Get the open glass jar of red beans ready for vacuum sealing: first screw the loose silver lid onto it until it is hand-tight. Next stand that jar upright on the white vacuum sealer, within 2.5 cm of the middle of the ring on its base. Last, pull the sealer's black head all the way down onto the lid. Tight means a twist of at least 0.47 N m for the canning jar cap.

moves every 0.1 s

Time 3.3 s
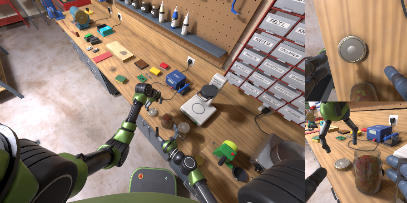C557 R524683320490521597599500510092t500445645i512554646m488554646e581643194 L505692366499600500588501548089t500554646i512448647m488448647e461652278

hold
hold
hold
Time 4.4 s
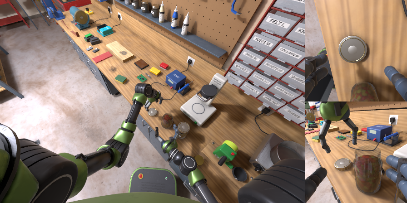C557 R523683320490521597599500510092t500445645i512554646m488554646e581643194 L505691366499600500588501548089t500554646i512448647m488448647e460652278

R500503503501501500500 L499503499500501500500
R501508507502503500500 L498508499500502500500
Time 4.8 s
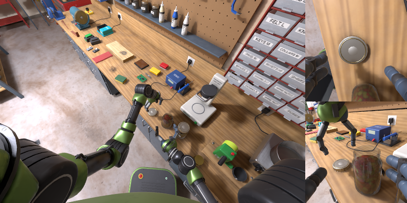C557 R524685322493519598600500507092t500445645i512554646m488554646e581644196 L504694366499600499588501547089t500554646i512448647m488448647e460652278

R504529526504511500500 L494530499500506501500
R505531528504512500500 L494533499500506500500
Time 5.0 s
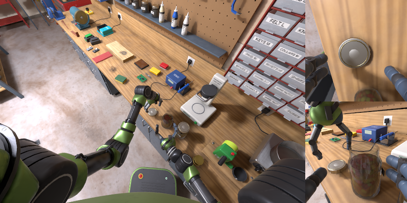C557 R524690327498516599600500502092t500445645i512554646m488554646e579647201 L503699366498600499590502544089t500554646i512448647m488448647e460652278

R506527527503510500500 L495532499500505500500
R505522525502508500500 L496528499500504500500
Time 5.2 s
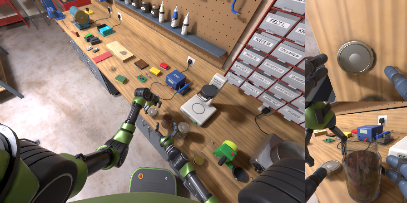C557 R526695331505514599600500495092t500445645i512554646m488554646e577650206 L503704365498600498591502541089t500554646i512448647m488448647e460652277

R505516523501507500500 L497523499
R504512521500505500500 L499518499
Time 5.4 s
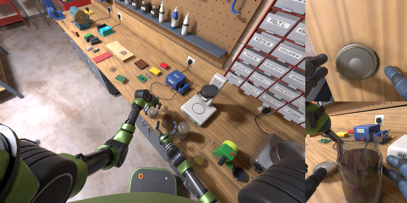C557 R527698335508513599600501491092t500445645i512554646m488554647e575651210 L502709365498600498592503539089t500554646i512448647m488448647e460652278

R504509517500504500500 L499513499
R503506512 L500509499
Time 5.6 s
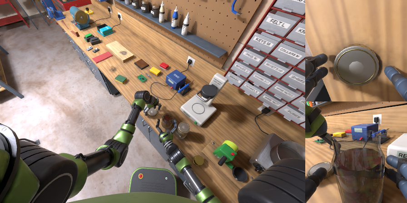C557 R527700339511513598599500489092t500445645i512554647m488554647e573653213 L502711366498600498592503539089t500554646i512448647m488448647e460652278

hold
hold
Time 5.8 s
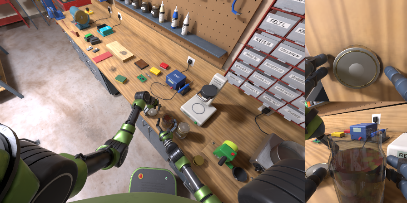C557 R528700340512513598599500488092t500445645i512554647m488554647e572653214 L502713365498600498592503539089t500554646i512448647m488448647e460652278

Rm500501500
hold
R499499499500500500500
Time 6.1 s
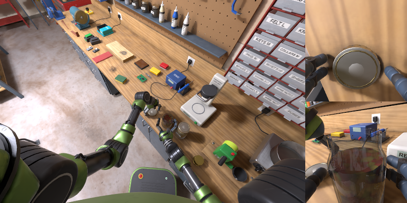C557 R528700340512514598599500488092t500445645i512554646m488554647e572653214 L502713365498600499592503539089t500554646i512448647m488448647e460652278

hold
Rm500501500
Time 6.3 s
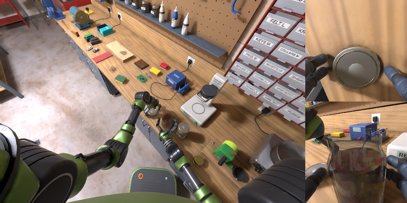C557 R528700340512514598599500487092t500445645i512554646m488554647e572653214 L502713365498600499592503539089t500554646i512448647m488448647e460652278

hold
R500500499
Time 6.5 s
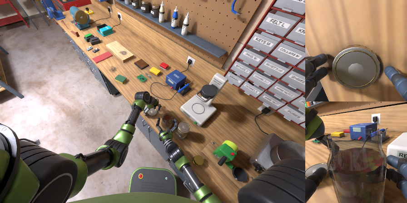C557 R528700340512514598599500488092t500445645i512554646m488555647e572653214 L502713365498600499592503539089t500554646i512448647m488448647e459652277

hold
hold
hold
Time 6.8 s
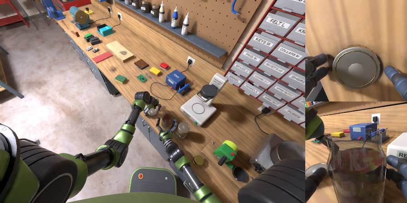C557 R528700341512514598599500487092t500445645i512554646m488555647e572653214 L502713365498600499592502539089t500554646i512448647m488448647e460652278

Rt500505500i500495500m500495500 Lt500496500i500504500m500504500
hold
Rt500505500i500495500 Lt500495500i500504500m500504500
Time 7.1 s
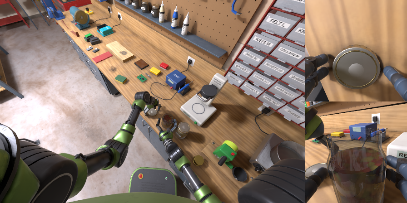C557 R528700341512514598599500487086t500448645i512551646m488551647e572653214 L502713365498600499592503539084t500552646i512450647m488450647e459652278

Rt500505500i500495500m500495500 Lt500495500i500504500m500504500
Rt500505500i500495500m500495500 Lt500495500i500504500m500504500
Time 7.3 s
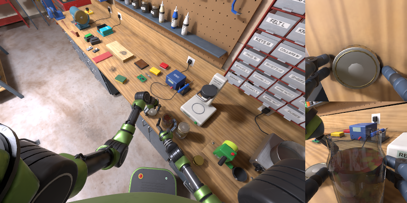C557 R528700341512514598599500488082t500450645i512549646m488550647e572653214 L502713365498600499592503539080t500549646i512452647m488452647e459652278

Rt500505500i500495500m500495500 Lt500495500i500505500m500505500
Rt500505500i500495500m500495500 Lt500495500i500505500m500505500
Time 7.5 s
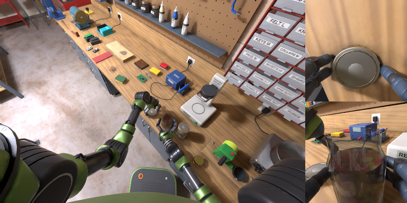C557 R528700341512514598599500488076t500453645i512547646m488547647e572653214 L502713365498600499592503539074t500546646i512454647m488454647e459652278

R499499499t500505500i500499500m500500499 Lt500495500i500505500m500505500
Rt500505500m500501500 Lt500495500i500505500m500505500
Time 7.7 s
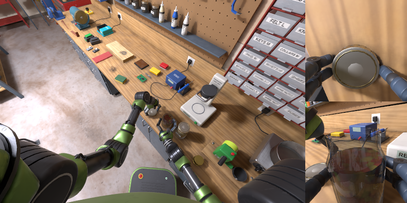C557 R528700340512514598599500488073t500456645i512546646m488547646e571653214 L502713365498600499592503539068t500543646i512458647m488458647e459652278

Rt500506500i500495500m500495500 Lt500495500i500505500m500505500
Rt500518497i500484499m500483499 Lt500494499
Rt500530493i500473497m500473497 Lt500481496i500514498m500514498
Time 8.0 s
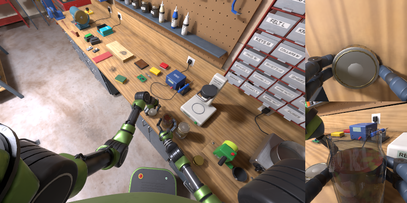C557 R528700340512514598599500488071t500458645i512546646m488546646e572653214 L502713365498600499592503539066t500542646i512459647m488459647e459652277

Rt500534490i500470495m500470495 Lt500469492i500524496m500523496
Rt500534490i500469495m500469495 Lt500466490i500528494m500527494
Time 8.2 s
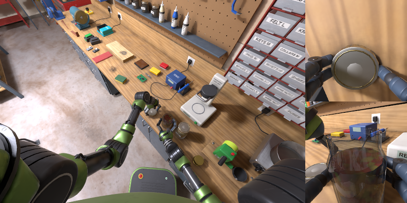C557 R528700341512514598599500487069t500459645i512545646m488545646e572653214 L502713365498600499592503539063t500539645i512459647m488459647e459652277

Lt500466490i500530494m500529494
Li500530493
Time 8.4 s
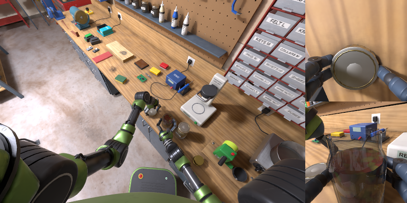C557 R528700341512514598599500487068t500459645i512545646m488545646e572653214 L502713365498600499592503539062t500539644i512459647m488459647e459652277

hold
hold
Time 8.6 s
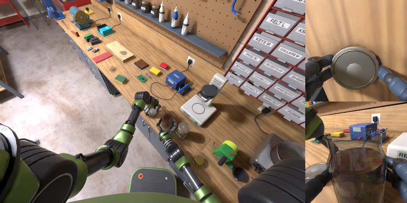C557 R528700341512514598599500487068t500459645i512545646m488545646e572653214 L502713365498600499592503539062t500539645i512459647m488459647e459652277

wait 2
R499494498e500495500 L500494499e500495500
R499486498e500487500 L500486499e500486500
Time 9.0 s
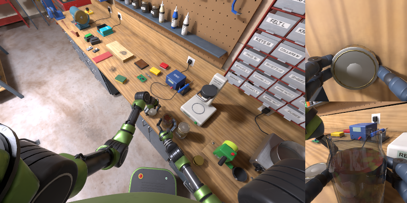C557 R528701340512514598599500487068t500459645i512545646m488545646e572653214 L502713365498600499592503539062t500539645i512459647m488459647e459652277

R499475499e500478500 L500476499e500478500
R499468499e500473499 L499470499e500473500
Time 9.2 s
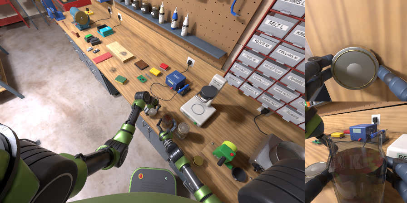C557 R528700340512514598599500488068t500459645i512545646m488545647e572653214 L502712365498600499592502539062t500539645i512459647m488459647e459652277

R499466499e500472499 L499469499e500472500
R499470498e500472500 L499473499e500472501
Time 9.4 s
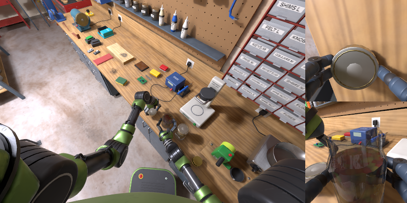C557 R528700340512514598599500488068t500459645i512545646m488545647e572653214 L502712365498600499592502539062t500539645i512459647m488459647e459652277

R499479499e499478501 L500481499e500477501
hold
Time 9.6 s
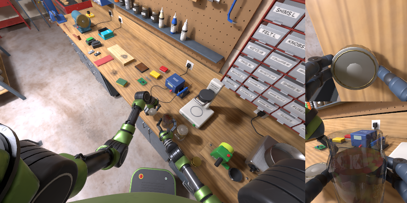C557 R528700340512514598599501488068t500459645i512545646m488545646e572653214 L502712365498600499592502539062t500539645i512459647m488459647e459652277

R500495499 L500496499
hold
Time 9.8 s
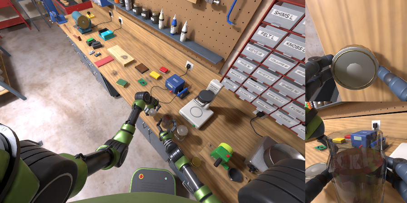C557 R528701340512514598599500488068t500459645i512545646m488545647e572653214 L502713365498600498592503539062t500539645i512459647m488459647e459652277

hold
hold
hold
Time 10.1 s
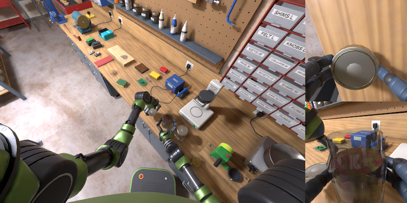C557 R528700340512514598599501488068t500459645i512545646m488545647e572653214 L502713365498600499592503539062t500539645i512459647m488459647e459652277

L500490500500498500500
R498499500 L501480503500497500500
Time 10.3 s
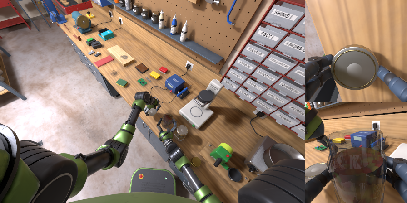C557 R528700340512514598599501488068t500459645i512545646m488545646e572653214 L502712365498600498592503539062t500539645i512459647m488459647e459652277

R495500505500499500500 L502462508500494500500
R490502513500498500500 L503449513500491501500
